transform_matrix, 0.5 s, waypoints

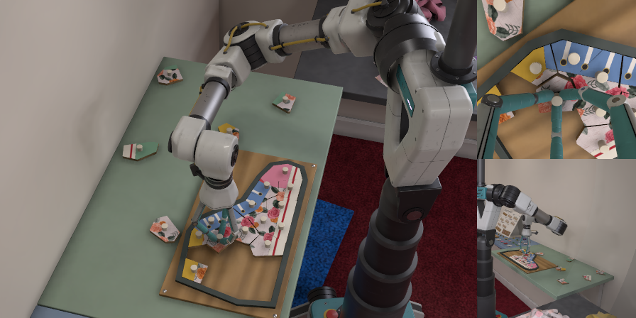R 400 -30 36, 0 0 -100, -99 -12 0, 9, tips 0 -11 200, 10 6 200, -10 6 200. Base. Camera 462 1004 1420, -7 -68 -73, -100 9 1
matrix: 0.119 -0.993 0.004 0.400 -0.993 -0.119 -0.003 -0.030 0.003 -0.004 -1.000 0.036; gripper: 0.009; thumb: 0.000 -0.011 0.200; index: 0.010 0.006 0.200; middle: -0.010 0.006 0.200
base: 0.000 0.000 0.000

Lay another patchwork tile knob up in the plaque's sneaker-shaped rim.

matrix: 0.114 -0.993 0.011 0.399 -0.993 -0.114 -0.002 -0.033 0.003 -0.011 -1.000 0.030; gripper: 0.006; thumb: 0.000 -0.011 0.199; index: 0.010 0.005 0.199; middle: -0.009 0.005 0.199
